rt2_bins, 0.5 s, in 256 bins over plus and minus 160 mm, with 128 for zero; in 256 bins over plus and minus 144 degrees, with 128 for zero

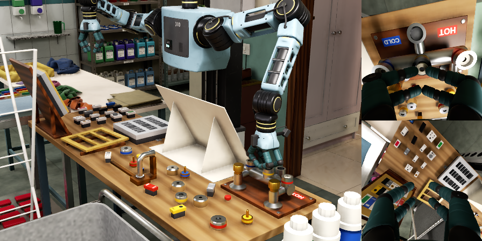R 320 -400 355, 0 0 -100, -71 71 0, 27, tips 19 -22 131, 19 22 131, -19 22 131, -19 -22 131. L 122 565 90, 0 0 -100, 7 100 0, 10, tips 19 13 109, 19 -13 109, -19 -8 106, -19 8 106. Base. Camera 1011 1592 684, -47 -83 -31, -87 50 -1

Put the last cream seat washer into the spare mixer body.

0 128 128 128 128 128 128 193 128 128 128 128 128 128 128 128 128 128 128 128 128 128 126 128 128 128 255 128 128 128 128 127 129 128 128 128 128 128 128 128 128 128
